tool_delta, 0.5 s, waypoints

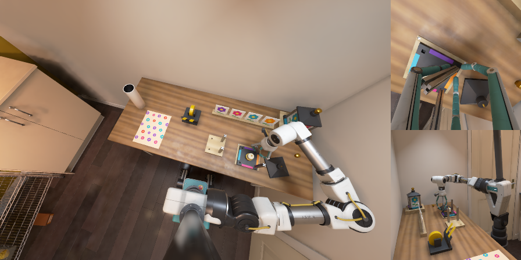R 410 846 178, 9 100 -3, 96 -9 -28, 32, tips 0 -23 199, 19 11 199, -20 11 199. Base. Camera 1746, -1 93 36, 100 1 0

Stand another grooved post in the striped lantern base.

R495498364500500500499t500500500i500500500m500500500 B500500500
